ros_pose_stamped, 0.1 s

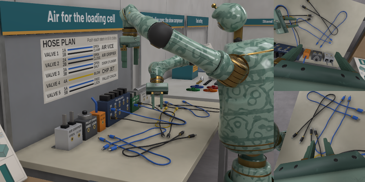R 457 33 129, -22 53 -82, 93 36 -1, 28. L 517 218 360, 0 0 -100, 0 100 0, 110. Base. Camera -88 1547 532, 39 -90 -20, -92 -40 0
right_pose: {position: {x: 0.4567, y: 0.0331, z: 0.1287}, orientation: {x: -0.539, y: -0.787, z: -0.167, w: 0.251}}
right_gripper: {position: 0.0284}
left_pose: {position: {x: 0.5171, y: 0.2180, z: 0.3603}, orientation: {x: 0.000, y: -1.000, z: 0.000, w: 0.000}}
left_gripper: {position: 0.1100}
base: {forward: 0.0000, left: 0.0000, turn_left: 0.000}

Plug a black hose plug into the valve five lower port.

right_pose: {position: {x: 0.4356, y: 0.0321, z: 0.1073}, orientation: {x: -0.499, y: -0.812, z: -0.155, w: 0.261}}
left_pose: {position: {x: 0.5171, y: 0.2178, z: 0.3603}, orientation: {x: 0.000, y: -1.000, z: 0.000, w: 0.000}}
